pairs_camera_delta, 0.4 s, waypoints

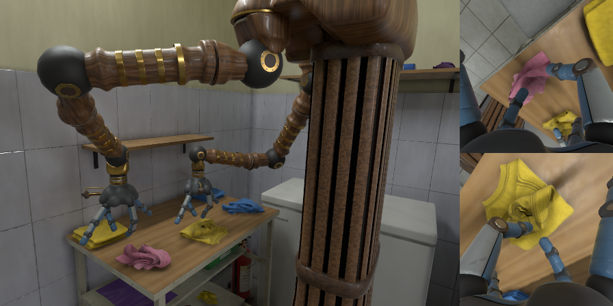R -144 284 1249, 0 99 15, -85 -8 53, 25, tips 0 -23 178, 143 0 160, 0 22 177, -146 0 158. L -404 284 1000, -2 98 17, -88 -10 47, 55, tips 0 37 179, 146 0 157, 0 -37 179, -143 0 161. Base. Camera 592, 3 -98 -17

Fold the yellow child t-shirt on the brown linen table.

R: position x=-23 y=+14 z=+7 rotation rx=-2.9 ry=+13.9 rz=-0.4 grip=-2 thumb thumb_x=+0 thumb_y=+1 thumb_z=+0 index index_x=+3 index_y=+0 index_z=-3 middle middle_x=+0 middle_y=-2 middle_z=+0 ring ring_x=+0 ring_y=+0 ring_z=+0 | L: position x=+0 y=+0 z=+0 grip=+1 thumb thumb_x=+0 thumb_y=-1 thumb_z=+1 index index_x=+0 index_y=+0 index_z=+0 middle middle_x=+0 middle_y=+0 middle_z=+0 ring ring_x=-4 ring_y=+0 ring_z=-4 | base forward=+0 left=+0 turn_left=+0.0
